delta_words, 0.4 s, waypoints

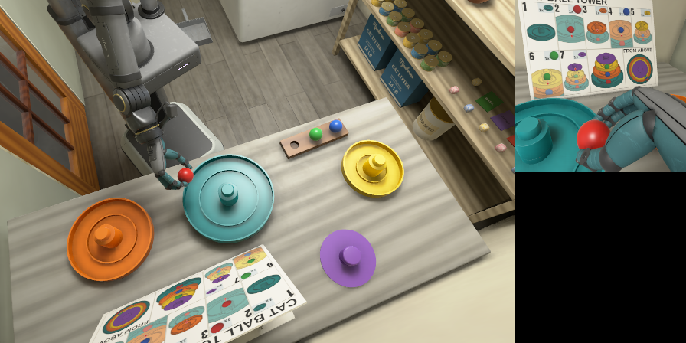R -163 686 282, 64 75 -14, -23 1 -97, 33, tips 13 15 104, 17 60 105, 3 60 105. Base. Camera 1598, 3 92 40, 100 -3 0

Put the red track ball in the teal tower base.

R right 6 down 24 near 1 close 15t502524494i500486496m501493498
